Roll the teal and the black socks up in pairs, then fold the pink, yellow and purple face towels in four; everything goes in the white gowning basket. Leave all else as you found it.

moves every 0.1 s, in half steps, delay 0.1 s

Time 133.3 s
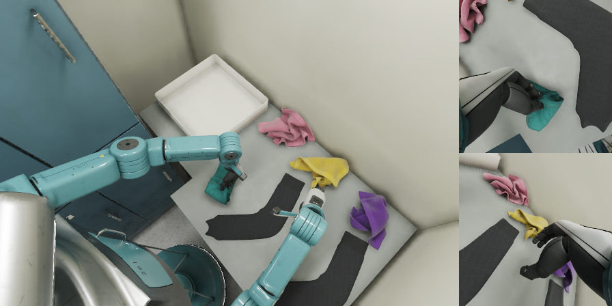C564 R548714301500600500556500583059t515509624i521584625m504584625e500698227 L480729322453571448452430447001t512463625i522451625m505441623e421662323

L503496503501500498500t503512500i500482500m500490502
L503496503t503515501i499481500m500491502
L501496503501500498500t502516500i499483499
L502496501503500499500t500506500i499494500m500498500
L502496501t500501500
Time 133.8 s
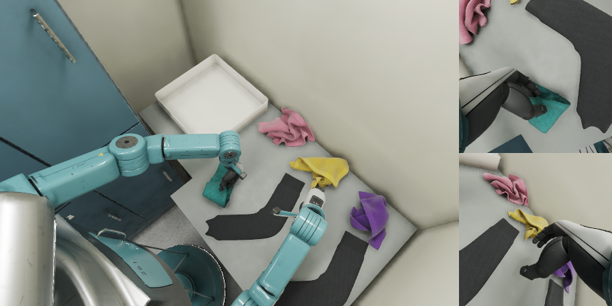C564 R548714301500600500556500583059t515509624i521584625m504584625e500698227 L481728323454572448452430447029t515475625i521431625m504431625e420661324

L501498503501500498500i500502500
L501498503501500498500
hold
hold
hold
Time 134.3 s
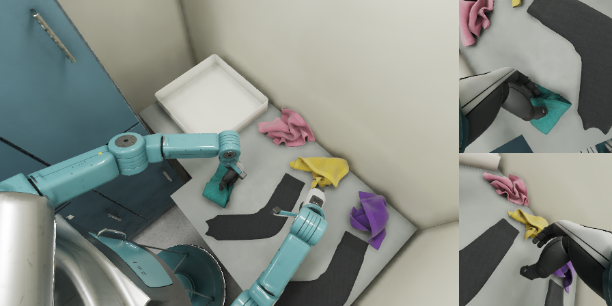C564 R548714301500600500556500583059t515509624i521584625m504584625e500698227 L481727323454573449451432446030t515476625i521431625m504431625e420661325

hold
L503500503503500499500
L506498507504500495500
L510496511508500492500
L511496514511500490500
L513494515515500487500e486492518
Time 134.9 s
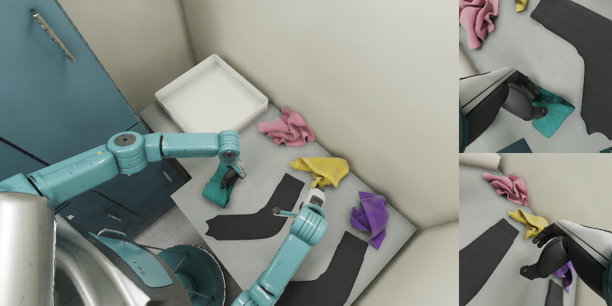C564 R548714301500600500556500583059t515509624i521584625m504584625e500698227 L483727325457577453448436443030t515476625i521431625m504431625e419660325

L514488513517500486500
L512482512518500484500
L509476508518500484500
L502474505515500487500
L500474500511500490500
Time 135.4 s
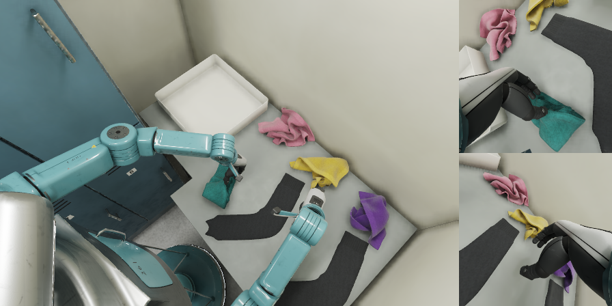C564 R548714301500600500556500583059t515509624i521584625m504584625e500698227 L486723329469589466440454434030t515476625i521431625m504431625e414659331

L497474497508500492500
L496476494507500494500
L493482495506500496500
L493488495503500497500
hold
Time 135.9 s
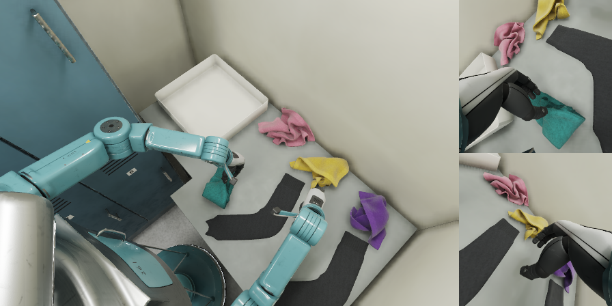C564 R548714301500600500556500583059t515509624i521584625m504584625e500698227 L485717328474593472438462432030t515476625i521431625m504431625e410657335

hold
hold
hold
hold
L504502500503498497500
L511506505505496493500e497522492
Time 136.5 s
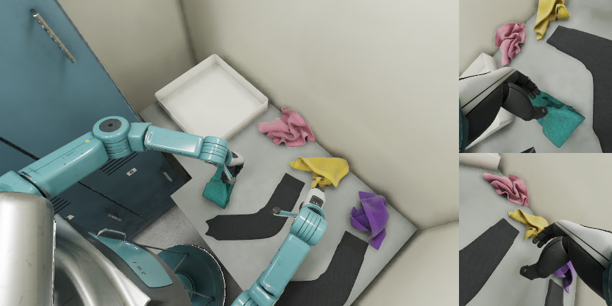C564 R548714301500600500556500583059t515509624i521584625m504584625e500698227 L485717328475593472438463431030t515476625i521431625m504431625e409657336

L516510509509494489500e494544484
L513512519513490486500e490558478
L509514528515486485500e487564470
L501516538516480488500e483568464
L489520545517474490500e481566463
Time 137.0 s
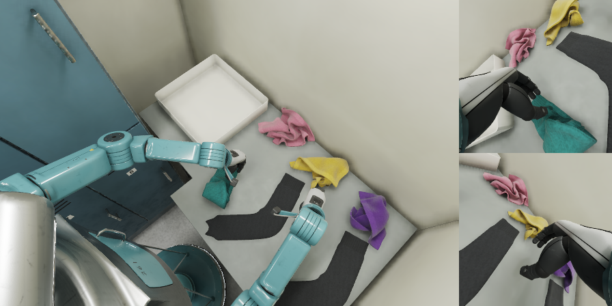C564 R548714301500600500556500583059t515509624i521584625m504584625e500698227 L489720333488597480441477423030t515476625i521431625m504431625e407668331

L478522549517472492500e479560464
L474520545513474495500e481548468
L475516533510480498500e485534474
L483512519506488501500e491520485
Le496506494
